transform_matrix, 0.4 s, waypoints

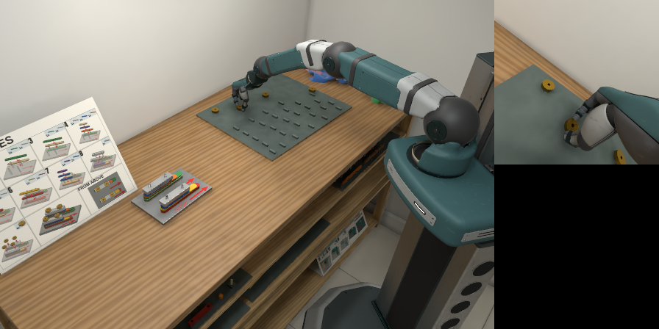R 367 -711 24, 0 0 -100, 37 -93 0, 11, tips 15 28 124, 16 64 125, 6 44 69. Base. Camera 715 676 924, -21 -74 -64, -97 24 3
matrix: 0.927 0.375 0.003 0.367 0.375 -0.927 -0.001 -0.711 0.003 0.003 -1.000 0.024; gripper: 0.011; thumb: 0.015 0.028 0.124; index: 0.016 0.064 0.125; middle: 0.006 0.044 0.069
base: 0.000 0.000 0.000

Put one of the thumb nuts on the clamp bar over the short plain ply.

matrix: 0.926 0.378 0.003 0.368 0.378 -0.926 -0.002 -0.710 0.002 0.003 -1.000 0.045; gripper: 0.000; thumb: 0.017 0.041 0.120; index: 0.017 0.051 0.121; middle: 0.006 0.044 0.065
